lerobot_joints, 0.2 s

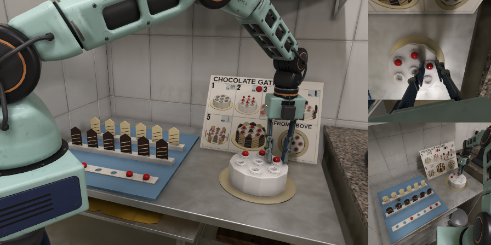R joints 14 63 14 61 -15 57 -48, 673 -77 892, 1 0 -100, 75 -66 1, 34. Torso joints 423. Base. Camera -16 -477 1251, 60 73 -33, 78 -63 2
{"j1.pos": 13.9, "j2.pos": 63.0, "j3.pos": 14.1, "j4.pos": 61.2, "j5.pos": -15.0, "j6.pos": 57.0, "j7.pos": -48.1, "grip.pos": 25, "t1.pos": 423.3, "forward.pos": 0.0, "left.pos": 0.0, "turn_left.pos": 0.0}

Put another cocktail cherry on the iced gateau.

{"j1.pos": 13.9, "j2.pos": 58.9, "j3.pos": 14.4, "j4.pos": 64.0, "j5.pos": -14.5, "j6.pos": 58.2, "j7.pos": -47.6, "grip.pos": 25, "t1.pos": 423.3, "forward.pos": -0.1, "left.pos": -0.1, "turn_left.pos": 0.0}
